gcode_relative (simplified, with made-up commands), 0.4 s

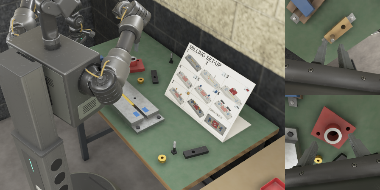R 570 67 96, 0 0 -100, 99 12 0, 74. L 384 277 90, 0 0 -100, -94 -34 0, 27. Base. Camera -641 -1049 1163, 58 50 -64, 65 -76 -1

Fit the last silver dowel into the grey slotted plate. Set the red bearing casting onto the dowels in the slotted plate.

T1 G91 G1 X0.7 Y-0.5 Z-42.0
T2 G91 G1 X0.1 Y-0.2 Z-34.3
